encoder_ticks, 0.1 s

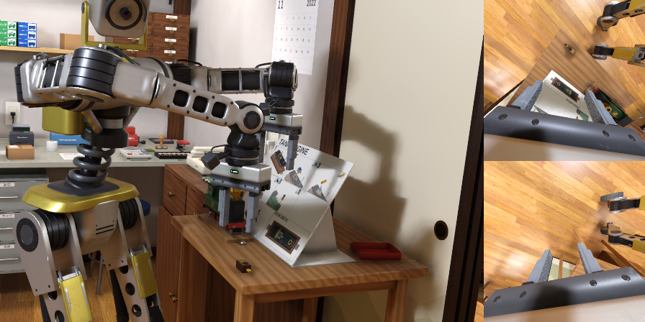R joints 100 23 -109 85 -79 75 146, 489 -91 194, 0 0 -100, -100 -6 0, 50. L joints 96 53 -88 115 -83 95 -33, 392 200 267, 0 0 -100, -99 11 0, 82. Torso joints 423. Base. Camera 1124 -1061 537, -54 82 -19, 83 56 7
3188,2313,804,3020,1148,2907,3708,50,3142,2649,1050,3362,1100,3128,1671,82,423,0,0,2048

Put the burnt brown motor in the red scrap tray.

3188,2313,804,3021,1147,2908,3709,50,3142,2650,1051,3364,1100,3127,1672,82,423,12,-1,1983
